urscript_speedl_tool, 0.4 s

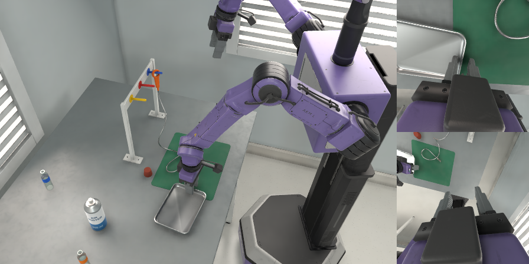R 65 768 1103, -20 98 -3, -14 0 99, 56. L -15 1109 771, 0 100 0, 40 0 92, 26. Base. Camera 1131, 1 73 68, 100 -1 0

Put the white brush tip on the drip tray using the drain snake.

speedl(in_tool([0.000, 0.000, 0.000, 0.00, 0.00, 0.00]), a=5) # right
rq_move(103) # right
speedl(in_tool([0.020, 0.017, -0.097, 0.00, 0.00, 0.40]), a=5) # left
rq_move(205) # left
set_base([0.000, 0.000, 0.000])
